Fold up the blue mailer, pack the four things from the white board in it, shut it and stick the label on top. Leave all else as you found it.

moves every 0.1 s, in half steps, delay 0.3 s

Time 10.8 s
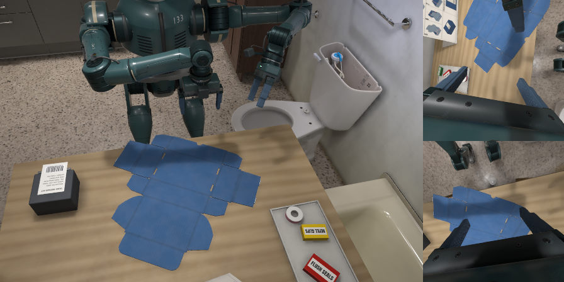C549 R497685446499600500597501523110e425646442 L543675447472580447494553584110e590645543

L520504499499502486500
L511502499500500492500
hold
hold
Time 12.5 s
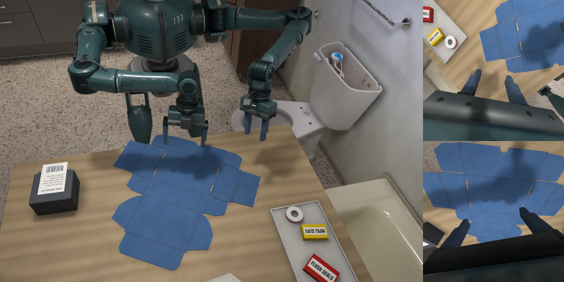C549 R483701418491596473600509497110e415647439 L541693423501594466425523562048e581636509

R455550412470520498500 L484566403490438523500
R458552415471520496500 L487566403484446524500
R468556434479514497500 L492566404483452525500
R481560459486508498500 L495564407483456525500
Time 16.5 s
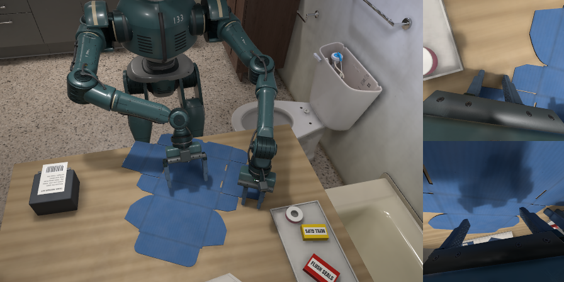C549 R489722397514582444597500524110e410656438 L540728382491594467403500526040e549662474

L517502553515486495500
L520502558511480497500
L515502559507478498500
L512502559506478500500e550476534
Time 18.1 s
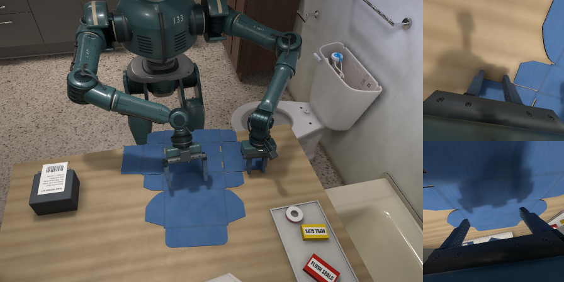C549 R489722397514582444597500524110e410656438 L547729416503598479401500486040e573652494

R477526514500524500500
R486530506500514500500
R495526503
R499520501500500500500 L499502501
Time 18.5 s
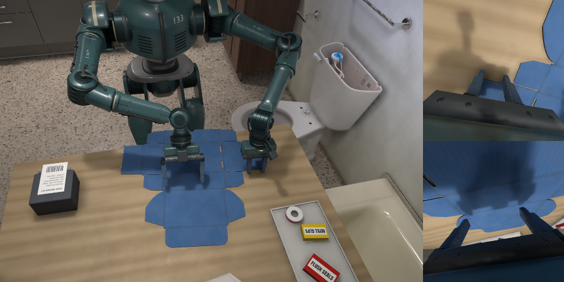C549 R485724399507582443599500511110e410657438 L547729416503598480401500486040e573652494

R501512499500494500500 L496502510500496500500
R502508494500488500500 L491502519500494500500
R504508490501484499500 L489502522500492500500
R503508487501482499500 L487502523500492500500
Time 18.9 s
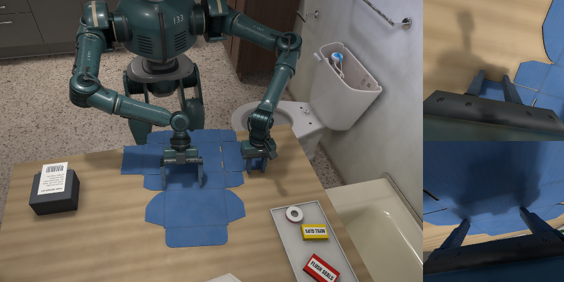C549 R484728399504582442600500508110e411660439 L547729416503598480401500485040e573652493

R503508487501484499500 L487502523500490500500
R502508489501484499500 L489496522500492500500
R501508493 L493474502500496500500
L494452473499498501500
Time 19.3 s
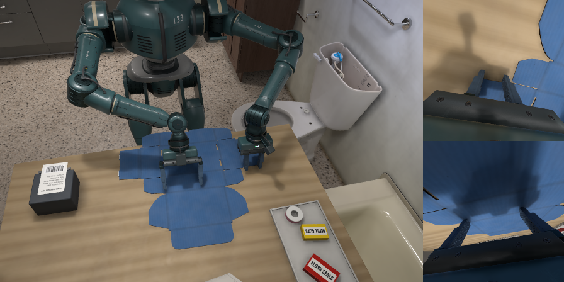C549 R484728398510582443598501518110e409659439 L545729421504598479402500479040e575651496

L489458431492498503500
L483482402485500505500e460502451
L478498387481500507500e452510446
L478498384478498507500
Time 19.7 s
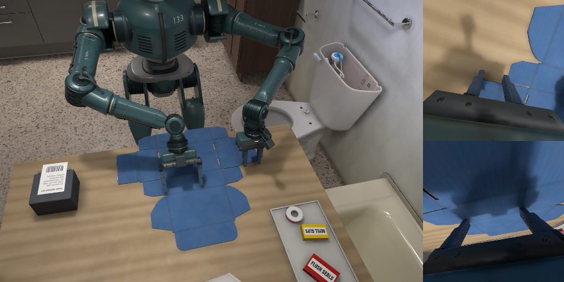C549 R485728397513582444597501523110e408659438 L543722419504597478403499476040e575649496

L477498381478498507500
L479498391481500507500
L486500431486500504500
hold
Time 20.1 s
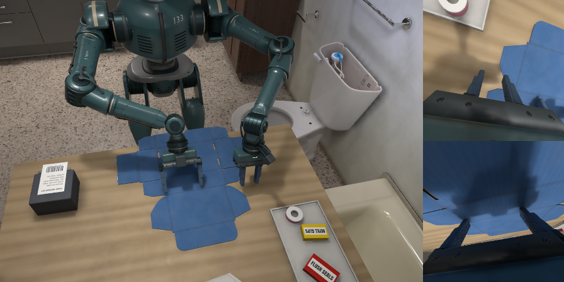C549 R485728397513582444597501523110e408659438 L538720395500593464404490476040e565651485

hold
hold
hold
hold
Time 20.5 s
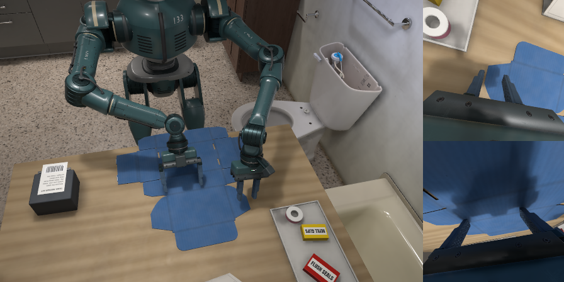C549 R485728397513582444597501523110e408659438 L536720384497590457404486476040e557655478

L503502497
L502502494
L501502496
hold
hold
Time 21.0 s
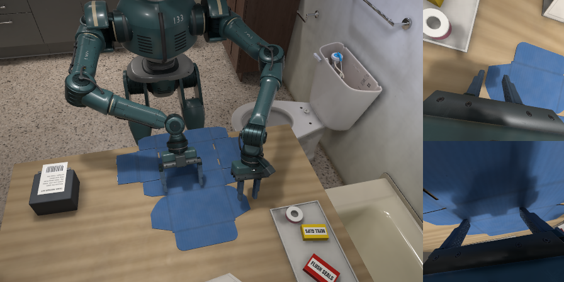C549 R485728397513582444597501523110e408659438 L536720384498590457404486476040e557655478

R499516501 L497518500
R497522503 L496534502500502500500
R499524504 L496542502
L497538500
L497524497
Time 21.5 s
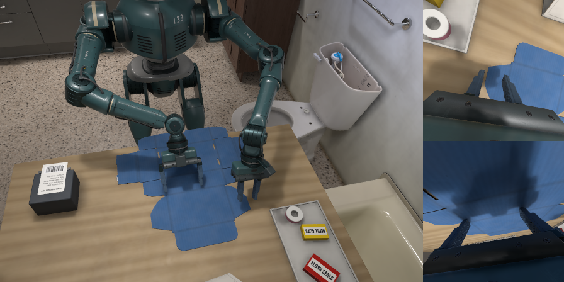C549 R485728397513582444597501523110e408659438 L536721383498590457404486476040e556656478

L500512497
hold
hold
L497508497
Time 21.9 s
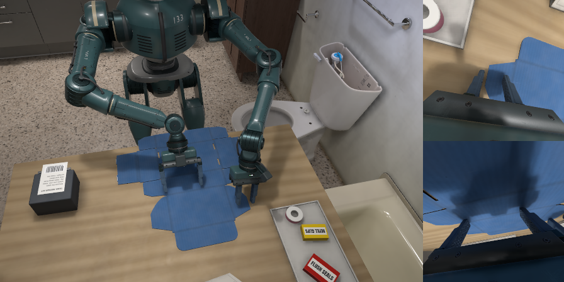C549 R485729397513581442597501523110e408659438 L535727384498590457404486477040e555659478

R499524504506498500500 L491502498
L481502494
L473502492
hold
L484502494500502503500
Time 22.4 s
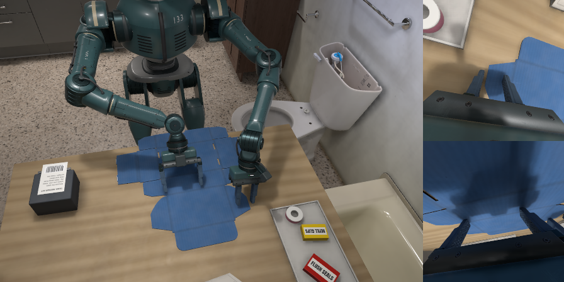C549 R485729397513581442597501523110e407659438 L535727384498590457404487477040e555659478

hold
hold
L486494498497502516500
L486486498495502527500
